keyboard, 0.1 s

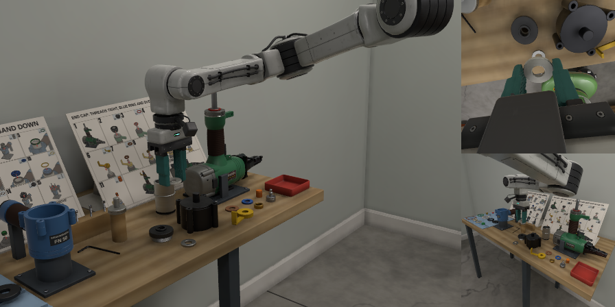R -147 401 1190, 1 100 0, 66 0 75, 40. Camera 555, -1 28 96, 100 3 0

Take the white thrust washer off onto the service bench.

> a6 f14 s17 x9
